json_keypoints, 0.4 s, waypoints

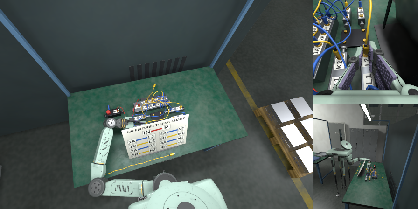R 642 8 72, -8 -88 -48, -99 10 -1, 12. Base. Camera 283 103 1189, 39 -19 -90, -28 -96 8
{"arm": {"points": [651.6, 113.2, 129.4, 657.3, 6.5, 72.5, 625.7, 9.7, 72.1]}, "base": [0.0, 0.0, 0.000]}

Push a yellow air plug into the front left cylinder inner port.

{"arm": {"points": [652.7, 112.2, 120.6, 652.0, 6.3, 63.2, 632.1, 8.5, 63.0]}, "base": [0.1, 0.2, 0.000]}
